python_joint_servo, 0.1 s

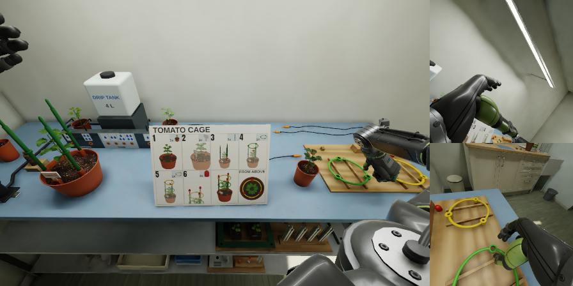R joints 75 96 -105 66 65 -74 153, 175 -816 895, 20 -36 -91, -95 -28 -9, 35, tips 13 22 124, 21 72 126, 4 73 126, -10 40 67, -21 39 60. L joints 53 16 2 116 92 -66 66, 400 74 1380, -33 -94 7, -90 29 -34, 96, tips 15 12 123, 21 -106 124, 4 -106 125, -13 -107 122, -28 -104 102. Torso joints 446. Base. Head -30 40. Camera 95 -45 1425, 66 -38 -64, -50 -87 0
right.servo_j([1.305, 1.682, -1.829, 1.154, 1.137, -1.298, 2.676])
right.gripper.move(0.035)
right.move_thumb(0.013, 0.022, 0.124)
right.move_index(0.021, 0.072, 0.126)
right.move_middle(0.004, 0.073, 0.126)
right.move_ring(-0.010, 0.040, 0.067)
right.move_little(-0.021, 0.039, 0.060)
left.servo_j([0.920, 0.287, 0.034, 2.023, 1.604, -1.161, 1.149])
left.gripper.move(0.096)
left.move_thumb(0.015, 0.012, 0.123)
left.move_index(0.021, -0.106, 0.124)
left.move_middle(0.004, -0.106, 0.125)
left.move_ring(-0.013, -0.107, 0.122)
left.move_little(-0.028, -0.104, 0.102)
torso.move(0.446)
base.move(0.000, 0.000, 0.000)
head.move(-0.524, 0.696)

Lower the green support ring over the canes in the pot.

right.servo_j([1.281, 1.649, -1.862, 1.105, 1.171, -1.249, 2.680])
right.gripper.move(0.029)
right.move_thumb(0.016, 0.028, 0.124)
right.move_index(0.023, 0.068, 0.125)
right.move_middle(0.006, 0.069, 0.125)
right.move_ring(-0.010, 0.040, 0.065)
right.move_little(-0.021, 0.039, 0.058)
